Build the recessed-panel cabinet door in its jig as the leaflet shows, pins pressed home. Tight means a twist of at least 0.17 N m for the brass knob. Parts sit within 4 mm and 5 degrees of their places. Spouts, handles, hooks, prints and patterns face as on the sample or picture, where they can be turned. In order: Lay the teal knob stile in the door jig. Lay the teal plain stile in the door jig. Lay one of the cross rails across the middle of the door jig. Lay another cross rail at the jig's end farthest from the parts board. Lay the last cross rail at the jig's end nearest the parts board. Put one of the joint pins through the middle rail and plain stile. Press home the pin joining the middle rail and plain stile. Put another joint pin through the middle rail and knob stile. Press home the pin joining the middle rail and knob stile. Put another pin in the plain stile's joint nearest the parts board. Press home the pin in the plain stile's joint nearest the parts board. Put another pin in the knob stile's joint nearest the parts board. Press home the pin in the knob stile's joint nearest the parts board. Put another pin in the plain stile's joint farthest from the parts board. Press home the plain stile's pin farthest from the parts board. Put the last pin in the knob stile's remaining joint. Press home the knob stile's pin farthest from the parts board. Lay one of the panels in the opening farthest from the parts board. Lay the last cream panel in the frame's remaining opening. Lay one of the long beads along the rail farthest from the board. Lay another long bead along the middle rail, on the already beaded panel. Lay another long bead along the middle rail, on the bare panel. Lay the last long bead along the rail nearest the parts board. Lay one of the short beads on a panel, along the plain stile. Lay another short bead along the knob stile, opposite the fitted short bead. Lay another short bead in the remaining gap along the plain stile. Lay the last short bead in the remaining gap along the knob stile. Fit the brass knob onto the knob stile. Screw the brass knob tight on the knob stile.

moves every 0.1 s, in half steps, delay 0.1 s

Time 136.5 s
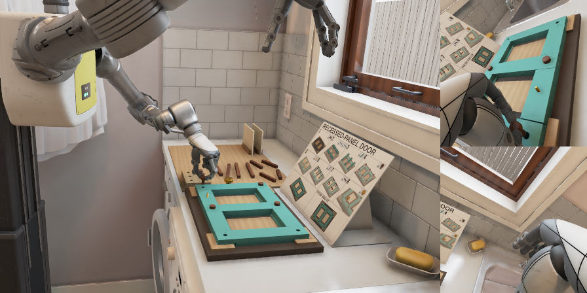C516 R543506459500600500600500495103t509490633i525612635m507613635r489613631e469494400 L496619566500600500417500556003t517463622i519434624m507452568r489454561e429581655

L500512500
L499512502t500495499r500499500
L499510502t500495499
L497510501t500495499
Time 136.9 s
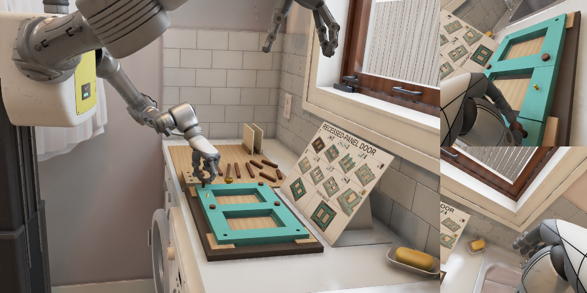C516 R543506459500600500600500495103t509490633i525612635m507613635r489613631e469494400 L496621566500600500417500556003t517463622i519434624m507452568r489454561e428581654

L497510501t500495498
Lt500495499
Lt500495499
Lt500495499
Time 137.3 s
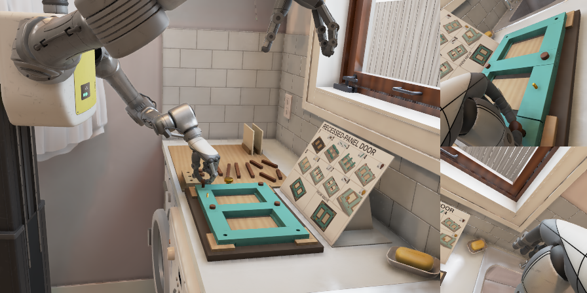C516 R543506459500600500600500495103t509490633i525612635m507613635r489613631e469494400 L496622566500600500417500556004t517463622i519434623m507452568r489454561e428582654

Lt500494498
L497500501t500492498i501507497m500500501
L497508501t501483494i503516492m500500502r500501501
L497516501t502474488i505524485
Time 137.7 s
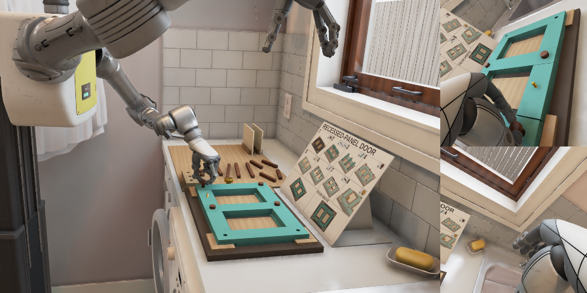C516 R543506459500600500600500495103t509490633i525612635m507613635r489613631e469494400 L496623566500600500417500556003t517463622i519434623m507452569r489454561e427582654

L497520501t502472487i505525484m500500499r499500500
L500520500t503471487i505525485
Lt503471486r500499498
Lt503471487i505524486
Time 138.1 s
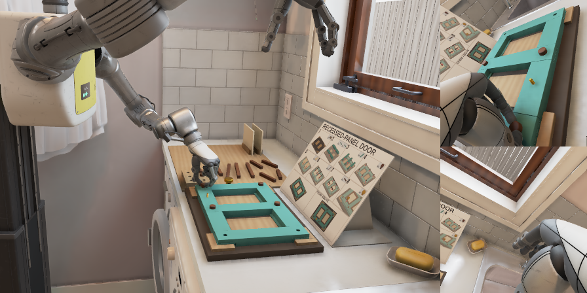C516 R543506459500600500600500495103t509490633i525612635m507613635r489613631e469494400 L496626566500600500417500556003t517463622i519436622m507452569r489454562e426583653

L499510502t503471487
Lt503471487m500500499
Lt502478491i504519490
Lt500492498i501507498m500499500
L499506502t500501500i500500501m500500501
Li500499500
L497504501t500501500
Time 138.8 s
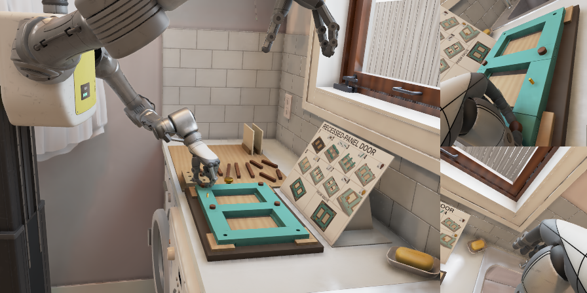C516 R543506459500600500600500495103t509490633i525612635m507613635r489613631e469494400 L496626566500600500417500556004t517464622i519436622m507451568r489453560e426583653

L497500501i500499500
Lt500502500i500497500
L497498501t499504500i499495500
hold
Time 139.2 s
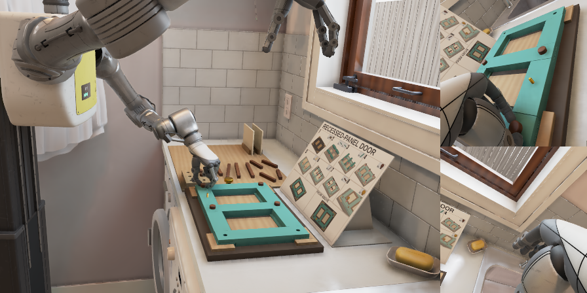C516 R543506459500600500600500495103t509490633i525612635m507613635r489613631e469494400 L496626566500600500417500556008t517467622i519433622m507452569r489453560e426583653

Li499498500m500500502r500501502
Li500499501m500501506r500502505
L497496501m500502508r500503507
L497482501m500501507r500502507
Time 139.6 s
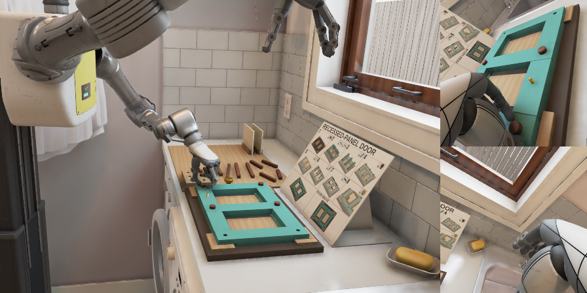C516 R543506459500600500600500495103t509490633i525612635m507613635r489613631e469494400 L496626566500600500417500556012t516470622i518430623m507453573r489455563e426583653

L497468501m500500504r500501505e521484507
L495466502504500506500m500499503r500500503
L490474507508500512500r500500502
L485486509513500519500
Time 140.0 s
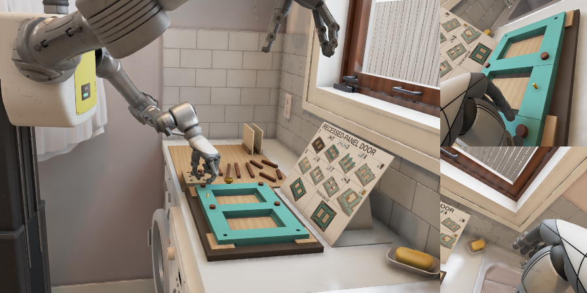C516 R543506459500600500600500495103t509490633i525612635m507613635r489613631e469494400 L496620566497600502417497555012t516470622i518429623m507453579r489457570e430581654

L482494510516500523500m500500501r500500501
L486504507511500518500r500500501
L491512505507500510500
L494516504
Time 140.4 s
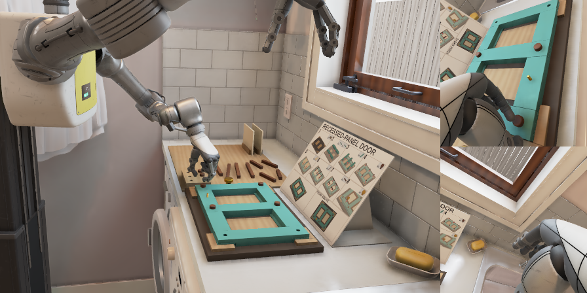C516 R543506459500600500600500495103t509490633i525612635m507613635r489613631e469494400 L493620568484598511418480554012t516470622i518429623m507453580r489457571e437577654

L494518504
L494520504
L494524504i499499501
L493530506501500503500i499497503
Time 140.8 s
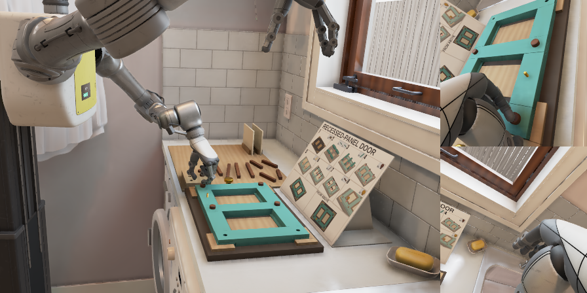C516 R543506459500600500600500495103t509490633i525612635m507613635r489613631e469494400 L492623568484598511418481554011t516470622i518431621m507453580r489457571e436578654

L492530507
Li499495505
Li498493506
Li498492507
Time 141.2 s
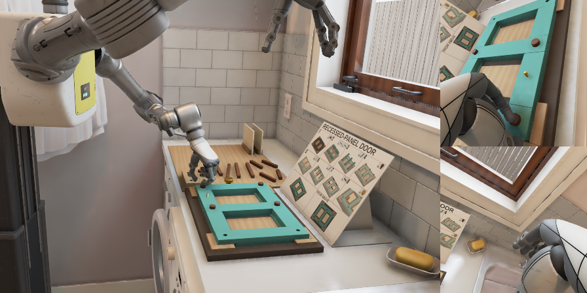C516 R543506459500600500600500495103t509490633i525612635m507613635r489613631e469494400 L493624568485598510418482555010t516470622i519433620m507453580r489457571e435578654

Li498491508
Li498490508
L490514507i497489508
L493500506i497488508
L496482505i497488507
L499468506
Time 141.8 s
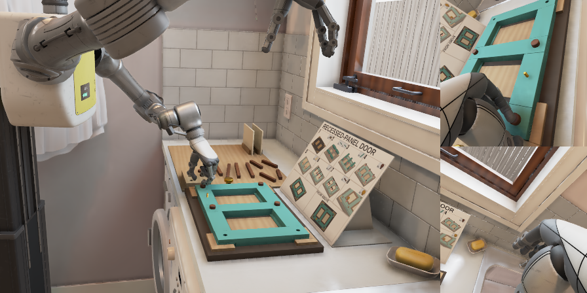C516 R543506459500600500600500495103t509490633i525612635m507613635r489613631e469494400 L492623568484598510418481554011t516470622i518431624m507453580r489457571e436578654

L502462525499500497500i499493502
L500466548496500494500i501505497
L497480575494500489500i502508495
L498494593491500485500
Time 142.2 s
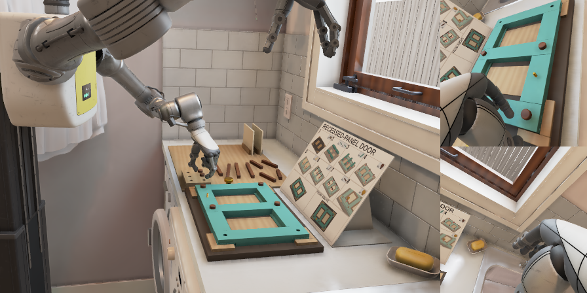C516 R544506459500600500600500495103t509490633i525612635m507613635r489613631e469494400 L493616574485598510418482555016t516470622i516421628m507453580r489457571e435573659

L499500600490500484500
L500502597489500486500i500501499
L500516577492500488500
L500532553495500491500
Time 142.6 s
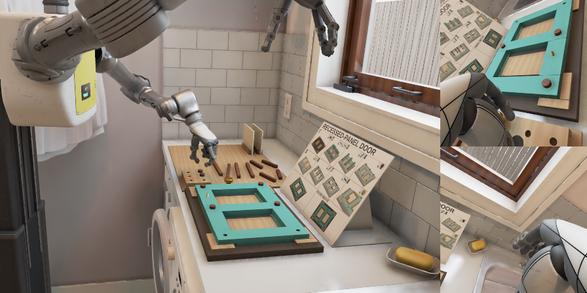C516 R543506459500600500600500495103t509490633i525612635m507613635r489613631e469494400 L493615594496600502417495556013t516470622i518428624m507453580r489457571e416561673

L499534526
L499526508
L498514499
hold
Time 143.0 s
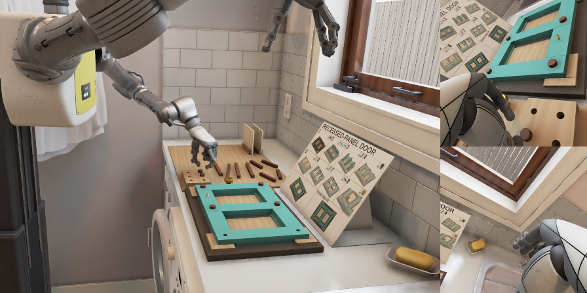C516 R543506459500600500600500495103t509490633i525612635m507613635r489613631e469494400 L494622601500600500417500556013t516470622i518428623m507453580r489457571e409560675

hold
hold
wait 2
L499500497
hold
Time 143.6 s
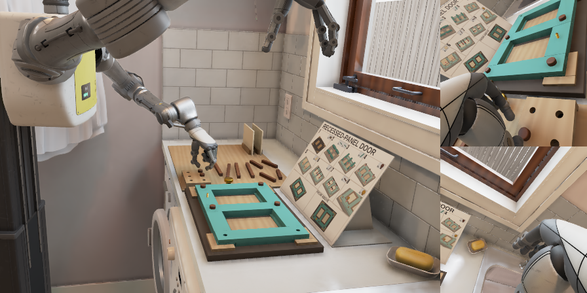C516 R543506459500600500600500495103t509490633i525612635m507613635r489613631e469494400 L494623601500600500417500556013t516470622i518428623m507453580r489457571e409560675

hold
hold
L497514501
L495528502
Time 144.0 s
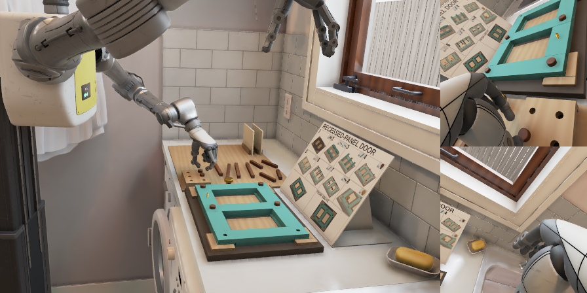C516 R543506459500600500600500495103t509490633i525612635m507613635r489613631e469494400 L494623601500600500417500556013t516470622i518428623m507453580r489457571e409561675

L496530500
L498524499
L499514502
L497504501
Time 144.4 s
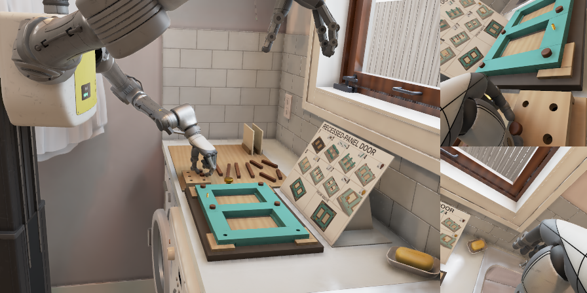C516 R543506459500600500600500495103t509490633i525612635m507613635r489613631e469494400 L494629601500600500417500556013t516470622i518429623m507453580r489457571e408564673

Li500500501
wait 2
Lt500496501i500504501
hold
Lt501496500i501504500
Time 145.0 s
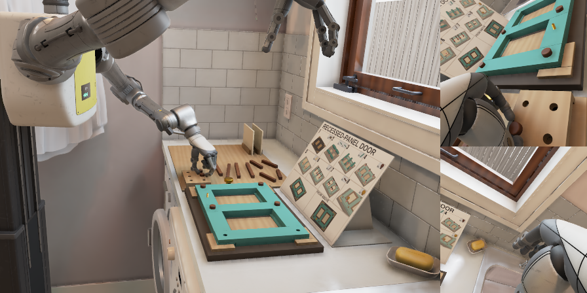C516 R543506459500600500600500495103t509490633i525612635m507613635r489613631e469494400 L494629601500600500417500556012t516469622i518429623m507453580r489457571e408564673

Lt501495500i501505500
Lt501495500
Lt501495500i500504501
Lt500498499i500501499
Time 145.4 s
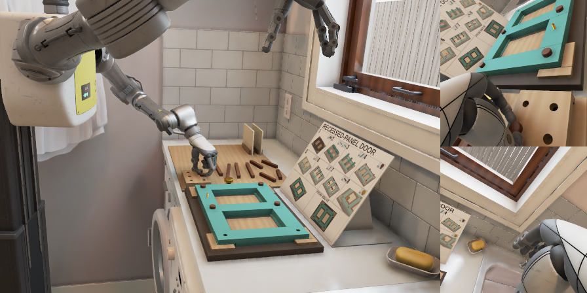C516 R543506459500600500600500495103t509490633i525612635m507613635r489613631e469494400 L494629601500600500417500556004t517464623i519434623m507453580r489457571e408564673

Lt500496498i500504498m500500497r500500497
Lt500496498
Lt500495498i501506498m500500496r500500497
Lt500495499i501505499m500500497r500500497
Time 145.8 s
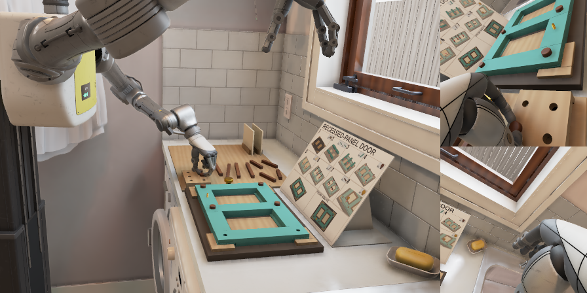C516 R543506459500600500600500495103t509490633i525612635m507613635r489613631e469494400 L494629601500600500417500556003t517463622i518434623m507453578r489457569e408564673

Lt500495499m500500497r500500497
Lt500495499m500500497r500500497
Lt500495499m500500497r500499497
L498498499
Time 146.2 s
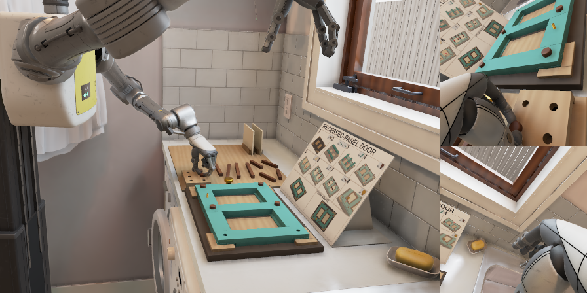C516 R543506459500600500600500495103t509490633i525612635m507613635r489613631e469494400 L494629601500600500417500556003t517463622i519434623m507453574r489457566e408564673

L498482499t500495498m500500497r500499497
L498462499
L503444493
L511436481t500496499m500499498r500499499
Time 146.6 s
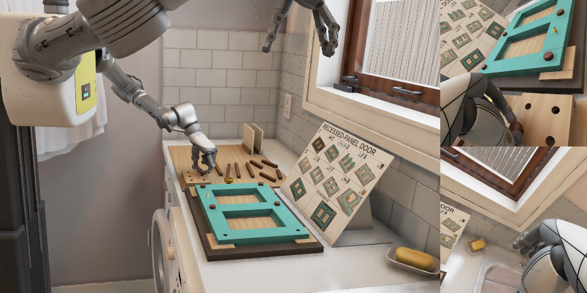C516 R543506459500600500600500495103t509490633i525612635m507613635r489613631e469494400 L494626601500600500417500556003t517463622i519434623m507453570r489455562e408562674

L526446457500500500500
L543464434
L552482418
L555494413
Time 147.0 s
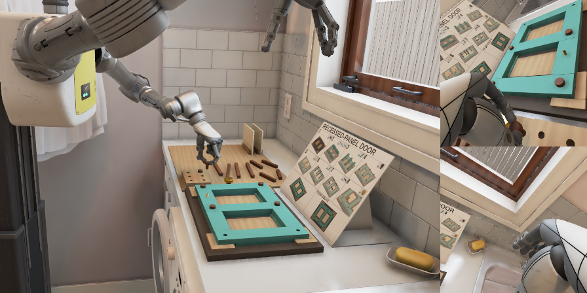C516 R543506459500600500600500495103t509490633i525612635m507613635r489613631e469494400 L500615592500600500417500556004t517463622i519434623m507452568r489454561e419563671

L555498411
L555496411e587534429
L555496413e584528426
L554498415e578524423
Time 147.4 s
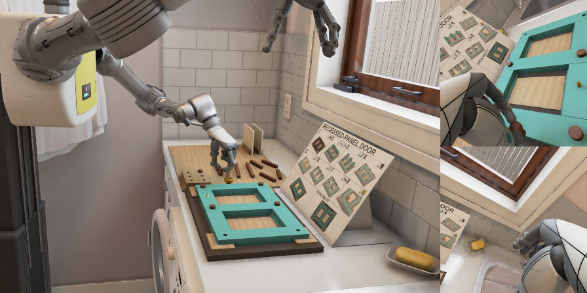C516 R543506459500600500600500495103t509490633i525612635m507613635r489613631e469494400 L513614573499600500417499556004t517463622i519434623m507452568r489454561e438573657

L555498413
L556496414
L556498414
L556498415
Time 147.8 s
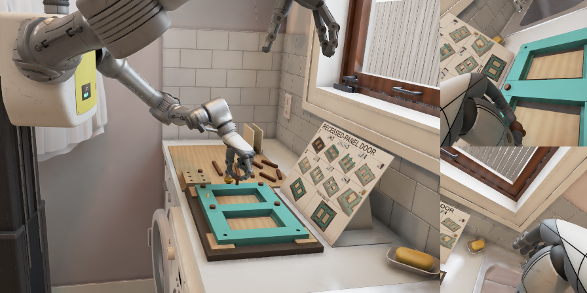C516 R543506459500600500600500495103t509490633i525612635m507613635r489613631e469494400 L525614553499600500417499556004t517463622i519434623m507452568r489454561e455577639

L556498415
L556498415
L556496415
L556496415t500496499i501506498r500499500
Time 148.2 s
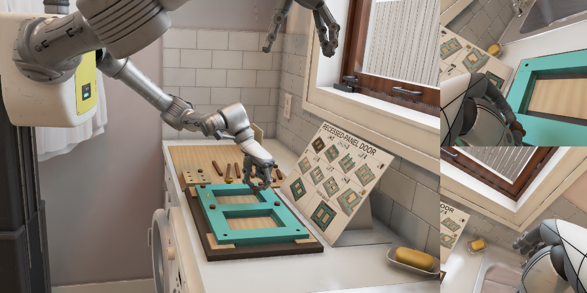C516 R543506459500600500600500495103t509490633i525612635m507613635r489613631e469494400 L538614534499600500417499556004t517463622i519434623m507452568r489454561e468577620

L556498415t500496499
L556498415t500496499
L556498415t500495498e537464403
L555498417t500495498
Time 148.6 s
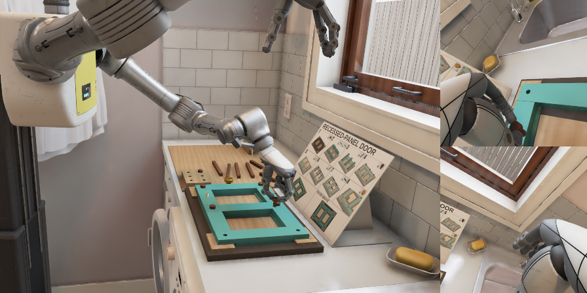C516 R543506459500600500600500495103t509490633i525612635m507613635r489613631e469494400 L551614515499600501417499556004t517463623i519435624m507452568r489453561e477572599

L549504430t500495498
L539510443t500495499
L523518469t500495499
L508522493t500495499
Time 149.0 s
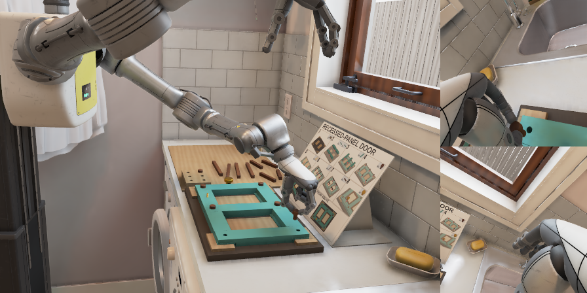C516 R543506459500600500600500495103t509490633i525612635m507613635r489613631e469494400 L562615498499600501417499556004t517463622i519435624m507452568r489453561e483564579

L499516506t500495498
Lt500495498
Lt500495498
L497498501t500495499
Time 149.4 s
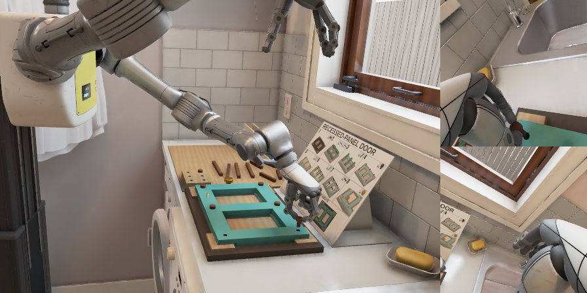C516 R543506459500600500600500495103t509490633i525612635m507613635r489613631e469494400 L563619497500600500417500556004t517463622i519435624m507452568r489453561e482565576

Lt500495499
L497504501t500495499
L498512504t500495498
L498512504t500495498
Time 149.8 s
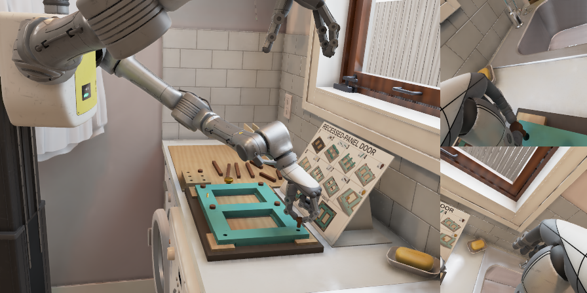C516 R543506459500600500600500495103t509490633i525612635m507613635r489613631e469494400 L563619496500600500417500556004t517463623i519435624m507452568r489453561e482565576

L498510504t500495498
L497508503t500495499
L497508503t500495499
Lt500495499
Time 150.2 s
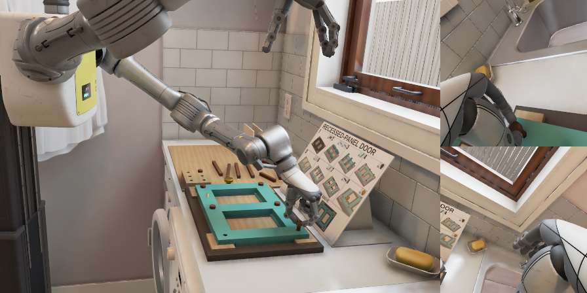C516 R543506459500600500600500495103t509490633i525612635m507613635r489613631e469494400 L564622496500600500417500556004t517464622i519435623m507452568r489453561e481566575

Lt500495499
Lt500495499
Lt500495499
L497502503t500492498i501507497m500500501r500501500
L497508503t501483494i503515492m500501502r500501501
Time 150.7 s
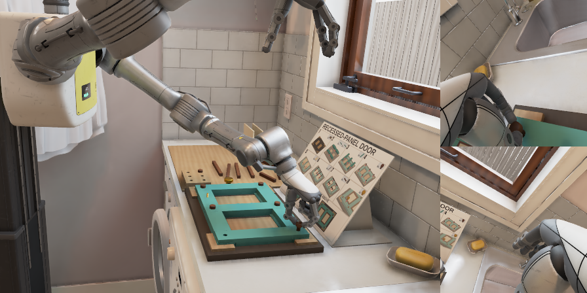C516 R543506459500600500600500495103t509490633i525612635m507613635r489613631e469494400 L564623496500600500417500556004t517464622i519435623m507452568r489453561e481566575

L497516503t502474488i504523485
L497520501t503472487i505525484m500500499r500499500
L497522501t502473488r500499499
L497514501t502474489
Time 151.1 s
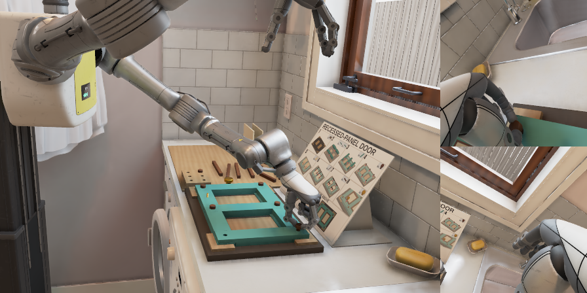C516 R543506459500600500600500495103t509490633i525612635m507613635r489613631e469494400 L564625497500600500417500556002t518462621i520436622m507452570r489454562e480567574

Lt502474490i505524486r500500499
Lt502474490
Lt502474490
Lt502480493i504519490
Lt500493498i501507497
L497508503t500501500i500500501
Li500499500
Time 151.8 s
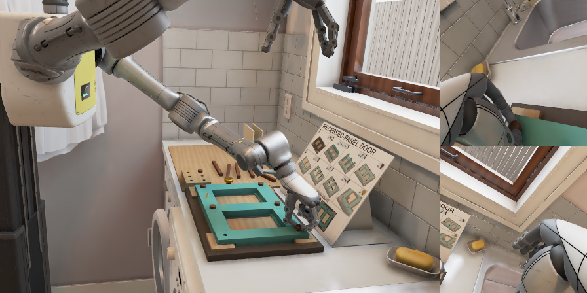C516 R543506459500600500600500495103t509490633i525612635m507613635r489613631e469494400 L564626496500600500417500556003t518463620i519436622m507452568r489454561e480567573

L497504503
Lt500500501i500499499
L496498505t500501500i500498500
hold
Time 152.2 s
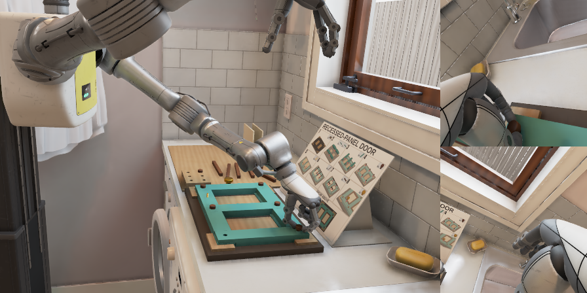C516 R543506459500600500600500495103t509490633i525612635m507613635r489613631e469494400 L564626496500600500417500556006t517466621i519434622m507452568r489454561e480567573

Lt500501500i500498500
Li500499500
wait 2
Li500501500
L494496504t500499500
Lt500499500i499499500m500500502r500501502
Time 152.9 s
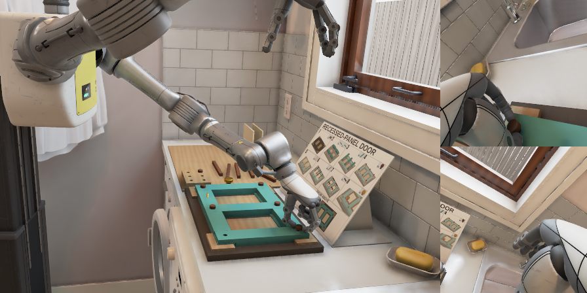C516 R543506459500600500600500495103t509490633i525612635m507613635r489613631e469494400 L564626497500600500417500556008t517466621i519432622m507452568r489454561e480567573

Lt500501500m500501504r500501504
Li500498500r500501503
Li500499500
Lt500501501i500499501m500500503r500501503
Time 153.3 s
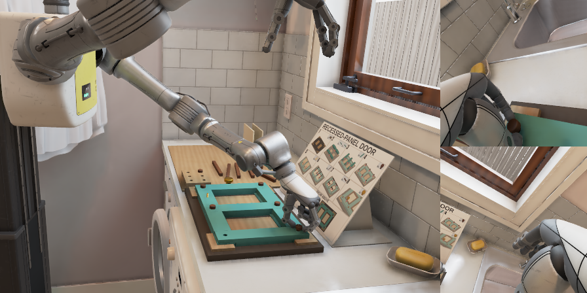C516 R543506459500600500600500495103t509490633i525612635m507613635r489613631e469494400 L563626497500600500417500556009t517467621i518431622m507453572r489455564e480567574

L497488503t500502501m500500505r500502505
L497472503i500499501m500500506r500501505
L496466505501500503500t500502501m499500505r500501504
L492468507505500509500
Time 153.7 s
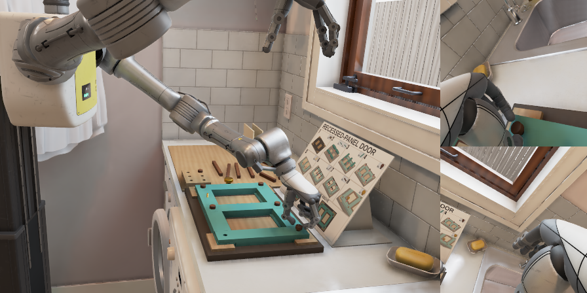C516 R543506459500600500600500495103t509490633i525612635m507613635r489613631e469494400 L563623497500600500417500556011t517469621i518430623m507453578r489456569e481567575

L487478509510500516500r500500502
L482488511516500523500m500500501
L482498511515500520500
L488506508508500512500
